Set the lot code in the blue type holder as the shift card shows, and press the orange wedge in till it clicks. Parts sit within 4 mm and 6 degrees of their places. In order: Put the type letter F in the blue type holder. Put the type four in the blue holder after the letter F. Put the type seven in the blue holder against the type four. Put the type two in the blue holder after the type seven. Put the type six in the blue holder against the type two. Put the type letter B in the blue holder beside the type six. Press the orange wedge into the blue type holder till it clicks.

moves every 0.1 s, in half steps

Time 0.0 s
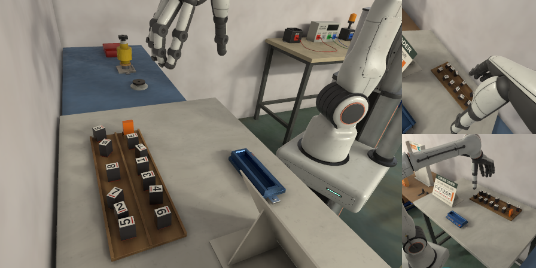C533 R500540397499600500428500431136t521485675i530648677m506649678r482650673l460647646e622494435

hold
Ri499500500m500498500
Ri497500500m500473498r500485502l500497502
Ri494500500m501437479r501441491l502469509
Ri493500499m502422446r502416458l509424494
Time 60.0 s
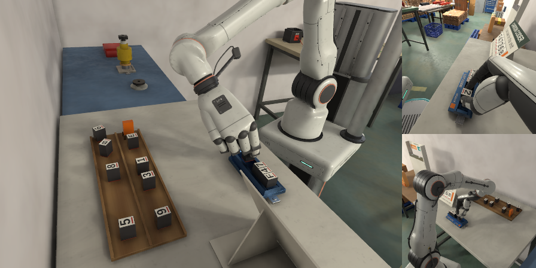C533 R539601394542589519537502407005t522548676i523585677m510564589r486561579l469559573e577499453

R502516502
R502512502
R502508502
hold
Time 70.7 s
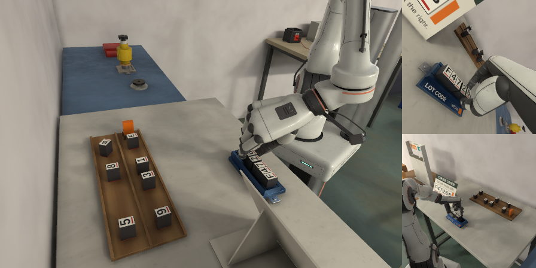C533 R541603391478590538408492463011t521544676i522589677m509563589r485561579l469559572e606494471

R503502492
hold
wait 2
R500500502t501512497i501489497
R500502502t499500500i500499500
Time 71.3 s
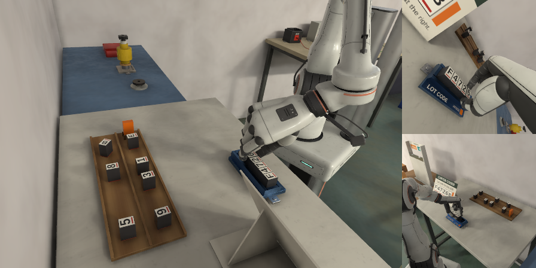C533 R541604390478590537408493463011t521544676i522589677m509563589r485561579l469559572e606494470

Rt500499500i500501500
Rt500499500i500501500
Rt500498500i500502500
R500496502t500498500i500502500
R500480502t500493500i500507500m500499506r500498505l501498504
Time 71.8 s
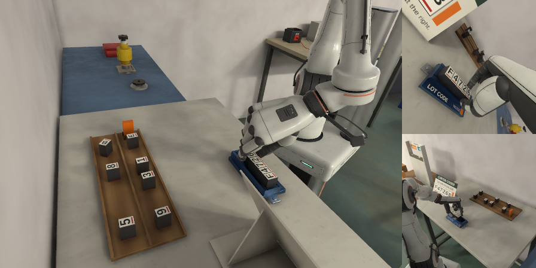C533 R542604390478590537408493463016t521541676i522592678m509563589r485561579l469559572e606494470

R498464502i500506500l500498505
R486452503i500504500m499499508r501496506l501498508
R467448506502498500500m499500509r500499507l501498506
R437454509502488500500m500500509r500499506l500500504
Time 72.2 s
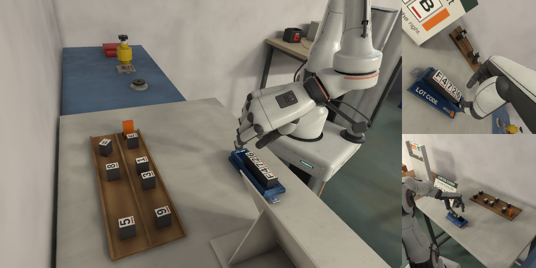C533 R538594391477590537408493462024t521535676i522598678m509562598r486557587l469556580e607494474

R413464513502478502500m500500507r500500506l500500502
R398472516502470504500r500500503l501500502
R394478516502466504500r500500503l501500502
R392484516502466504500l501500502
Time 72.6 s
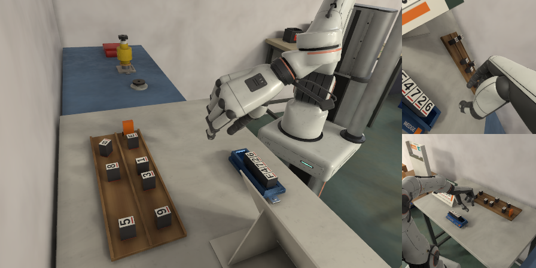C533 R517588393470589534417493444024t521535676i522598678m509562605r486557593l470556583e611494477

R392488516500464506500l500499502
R392492518500464506500
R396494518500466506500
R411496513498472506500
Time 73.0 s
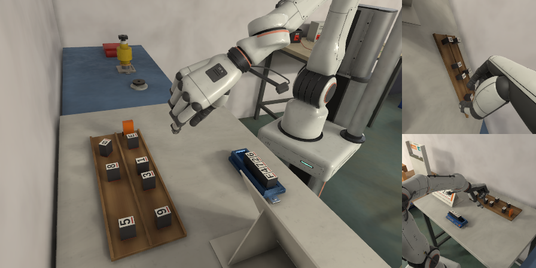C533 R493586396460588527435493425024t521534676i522598678m509562605r486557594l469555585e610494471

R431496511498478506500
R443498510500482506500
R451500510500484504500
R455500509498486504500
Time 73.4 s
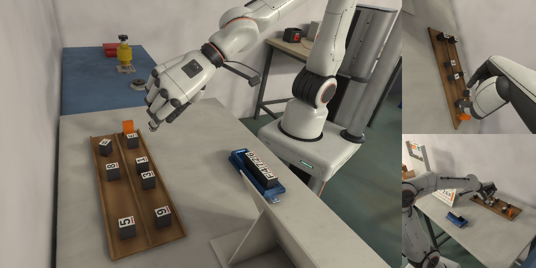C533 R481586397455587521445492417024t521534676i522598678m509562605r486557594l469555585e604494466

R459500507498488504500
R459500507500488504500
R459502507500486502500
R457502507500486502500
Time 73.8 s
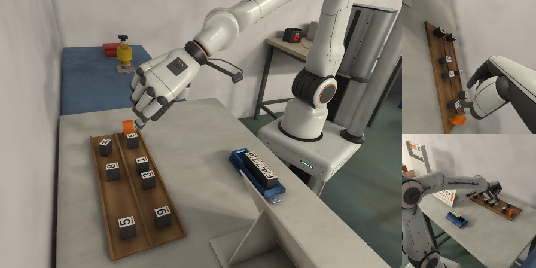C533 R470586399452586516455491411024t521534676i522598678m509562605r486557594l469555585e598494464

R456504505500486502500
R449506506498484504500
R441506508498480504500
R431510507500480504500
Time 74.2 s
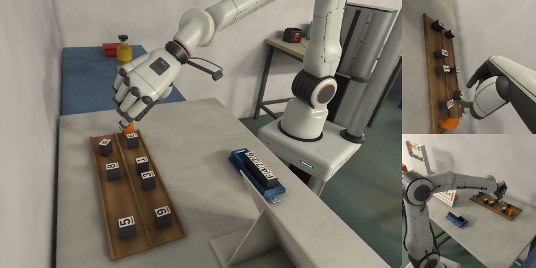C533 R459588400449585510466490406024t521534676i522598678m509562605r486557594l469555585e588495461

R421518506500480504500
R427526507498484504500
R454528503498492502500
R478520498
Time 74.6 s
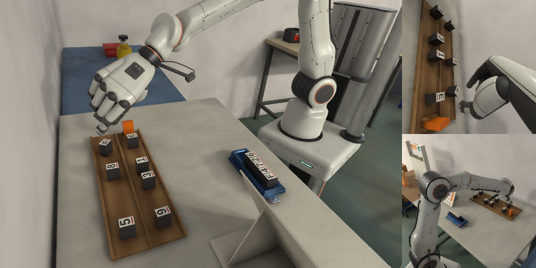C533 R444593400447585504477490403024t521534676i522598678m509562605r486557594l469555585e573500458

R494508498
hold
hold
hold
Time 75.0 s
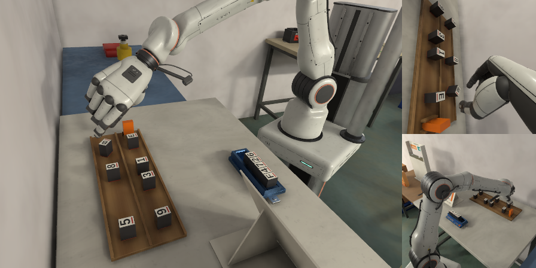C533 R443594400447585504477489403024t521534676i522598678m509562605r486557594l469555585e572501458

hold
hold
R504496502
hold
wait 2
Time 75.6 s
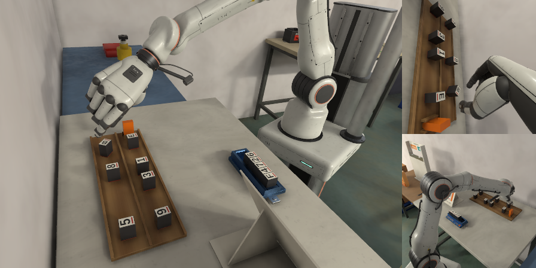C533 R443594400447585504477489403024t521534676i522598678m509562605r486557594l469555585e572500458

R499510490
R497524482
R497534482500498500500
R499532490500498502500
